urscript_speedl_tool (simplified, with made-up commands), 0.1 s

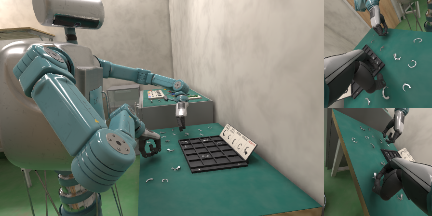R -70 362 695, 0 100 0, 79 0 61, 0, tips 18 38 106, 19 53 108, 7 44 67. L 67 332 886, 1 100 0, 6 0 100, 7, tips 18 -31 106, 18 -64 108, 6 -43 74. Base. Camera 372, -2 23 97, 100 8 0

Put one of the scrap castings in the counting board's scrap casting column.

right: speedl(in_tool([-0.019, 0.000, -0.053, 0.00, 0.00, 0.00]), a=5)
right: rq_move(255)
right: set_thumb([0.000, 0.000, 0.000])
right: set_index([0.000, 0.000, 0.000])
right: set_middle([0.000, 0.000, 0.000])
left: speedl(in_tool([0.065, 0.138, 0.011, 0.01, -0.03, 0.20]), a=5)
left: rq_move(236)
left: set_thumb([0.000, 0.000, 0.000])
left: set_index([0.000, 0.000, 0.000])
left: set_middle([0.000, 0.000, 0.000])
set_base([0.000, 0.000, 0.00])
